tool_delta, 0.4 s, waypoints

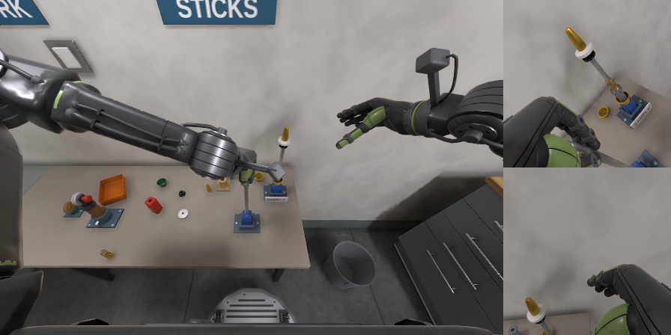R 220 270 360, -63 74 23, 34 0 94, 96, tips 15 -12 123, 21 106 124, 4 106 125, -13 107 122, -28 104 102. L -14 398 298, 1 100 0, -30 0 -95, 3, tips 16 -37 125, 23 -53 125, 7 -58 126, -9 -40 59, -21 -40 54. Base. Head 0 49. Camera 673, 0 75 66, 100 0 0

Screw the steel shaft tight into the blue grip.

R501500500 L498499499501500575497t498494498i500500500m500506498r499499499l500500499 B500500500 E500500
